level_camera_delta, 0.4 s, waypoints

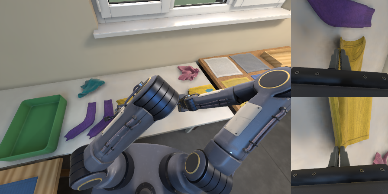R 224 691 431, -11 83 54, -16 -55 82, 3. L -165 693 353, -23 83 51, -17 -55 82, 4. Base. Head 3 55. Camera 728, 0 82 57, 100 0 0

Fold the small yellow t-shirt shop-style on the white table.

R495477523493500498497 L495476523493500499501 B500500500
